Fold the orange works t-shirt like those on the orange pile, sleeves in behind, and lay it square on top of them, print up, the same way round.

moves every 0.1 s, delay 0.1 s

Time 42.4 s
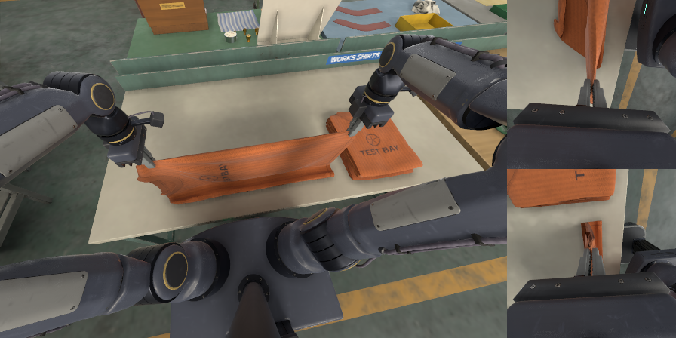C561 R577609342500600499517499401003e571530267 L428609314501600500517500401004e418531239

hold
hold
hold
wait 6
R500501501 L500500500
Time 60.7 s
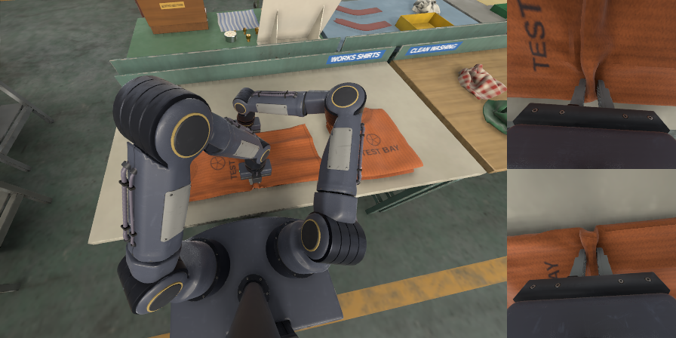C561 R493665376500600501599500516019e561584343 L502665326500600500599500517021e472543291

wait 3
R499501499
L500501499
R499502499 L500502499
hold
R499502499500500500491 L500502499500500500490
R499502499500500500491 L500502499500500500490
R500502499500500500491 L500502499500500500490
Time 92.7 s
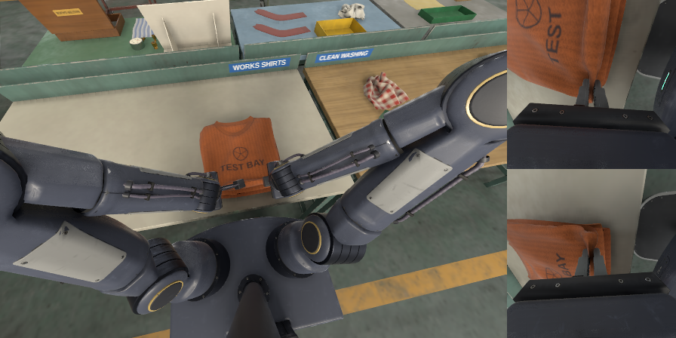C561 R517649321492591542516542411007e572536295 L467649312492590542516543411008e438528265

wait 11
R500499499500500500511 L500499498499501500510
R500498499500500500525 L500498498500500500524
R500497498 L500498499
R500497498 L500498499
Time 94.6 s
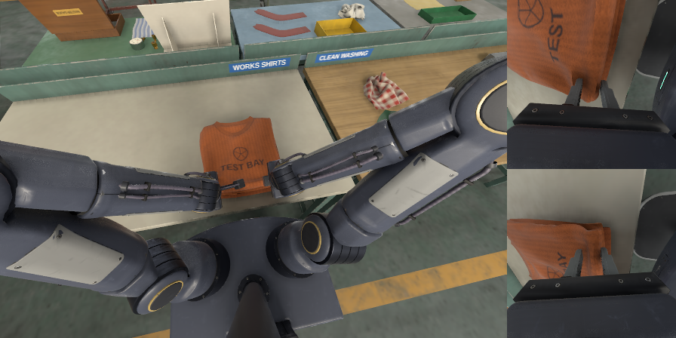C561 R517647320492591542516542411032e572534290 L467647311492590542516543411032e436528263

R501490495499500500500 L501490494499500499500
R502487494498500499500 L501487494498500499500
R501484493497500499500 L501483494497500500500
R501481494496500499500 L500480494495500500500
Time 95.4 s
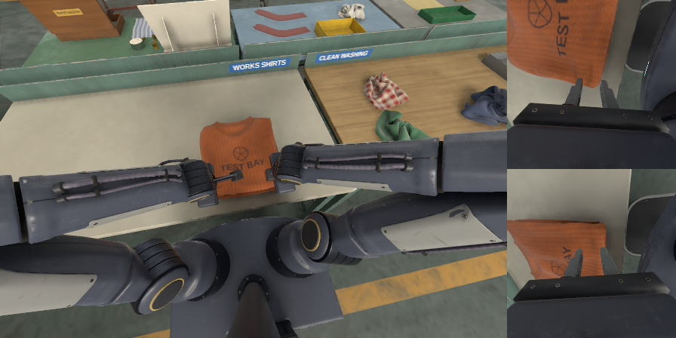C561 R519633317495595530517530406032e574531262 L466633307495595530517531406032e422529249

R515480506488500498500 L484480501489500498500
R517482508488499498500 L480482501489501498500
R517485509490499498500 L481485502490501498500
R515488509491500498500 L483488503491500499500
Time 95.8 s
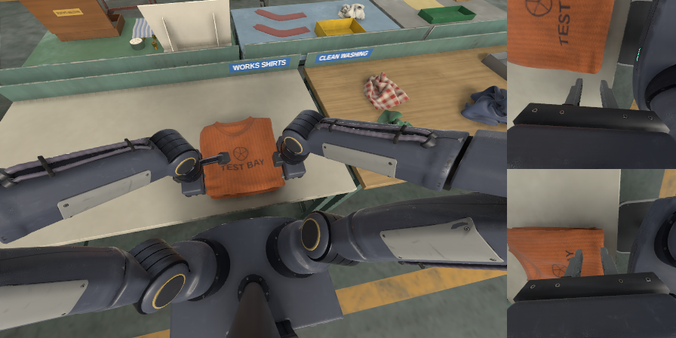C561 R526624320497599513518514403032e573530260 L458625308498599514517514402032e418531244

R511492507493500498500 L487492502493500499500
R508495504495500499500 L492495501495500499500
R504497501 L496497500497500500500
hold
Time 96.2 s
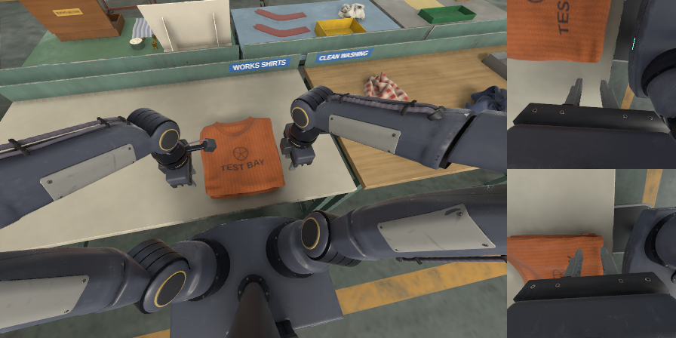C561 R530621323499600504518504402032e573530263 L454621309500600504517504402032e419530245

hold
hold
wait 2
R500500500
hold
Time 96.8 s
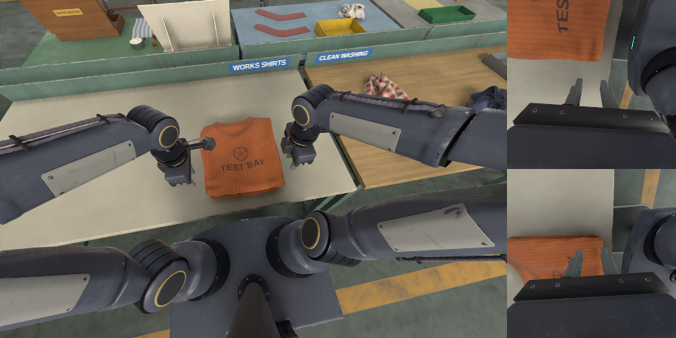C561 R530621323499600504518504402032e573530264 L454621309499600503517503402032e419530245

hold
hold
R501497500500500500512 L498497499500500500512
R503494500500500500538 L496494499500500500538
R506491501 L493491499
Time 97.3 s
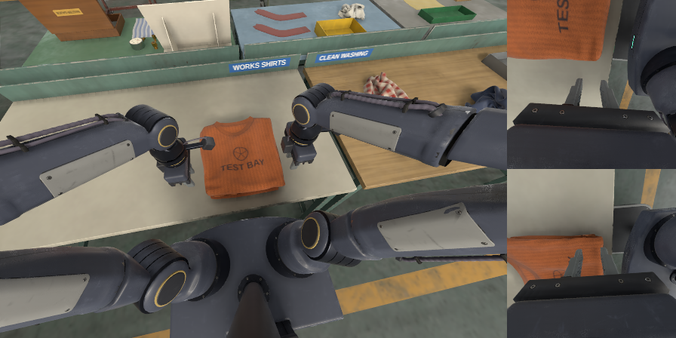C561 R531620323499600504518504402040e573530263 L453620309500600503517503402035e418531244

R508490502500500500540 L492490499500500500540
R509488502500500500540 L492489500500500500540
R508488502500500499540 L492488499500500500540
R508489502 L491488499500500500532
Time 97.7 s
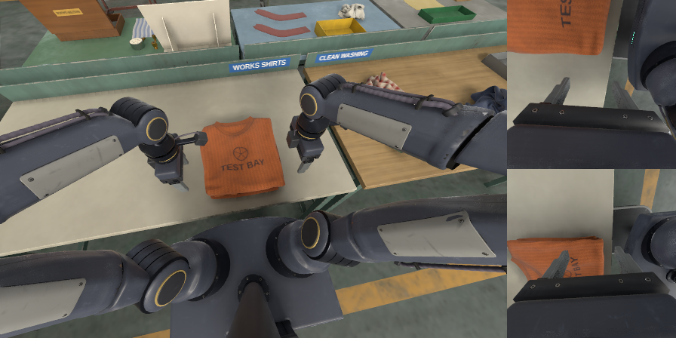C561 R534616324500600504518504402098e573530259 L449616309500600503517503401092e417531240

R508489502500500500500 L491489499
R507490502 L493491499
R505493501 L496493500
L498496500
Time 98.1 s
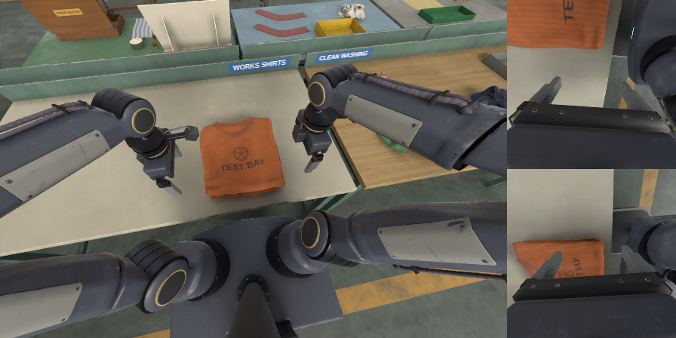C561 R537612325499600504518504402109e572530257 L446612309500600503517503401110e416532238

L499499499
hold
hold
hold
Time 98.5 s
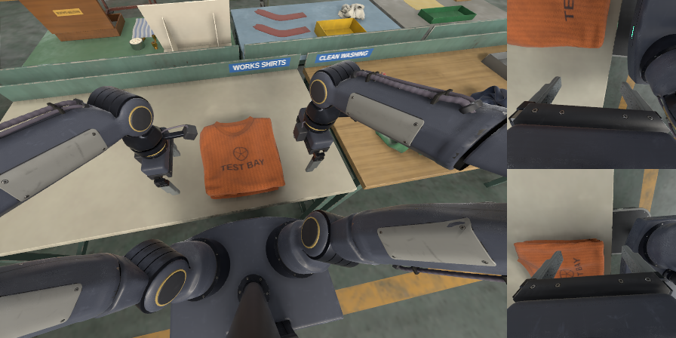C561 R537611326500600504518504402109e572530257 L446611309500600503517503402110e416532238

hold
hold
hold
hold
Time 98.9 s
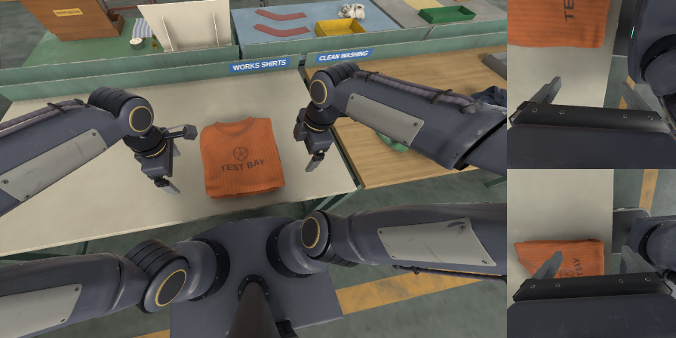C561 R537611325500600504518504402109e572530257 L446611309500600503517503402110e416532238

hold
hold
hold
hold
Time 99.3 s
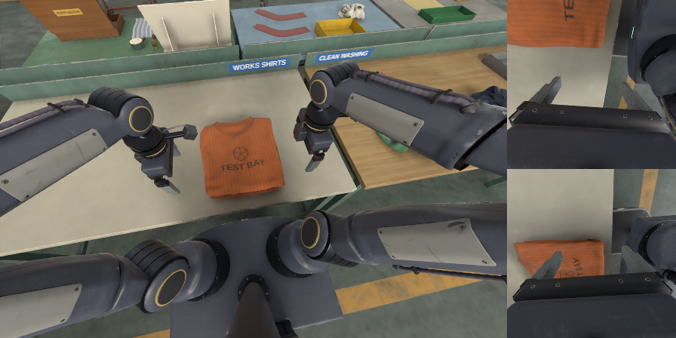C561 R537611325500600504518504402109e572530257 L446611309500600503517503402110e416532238

done
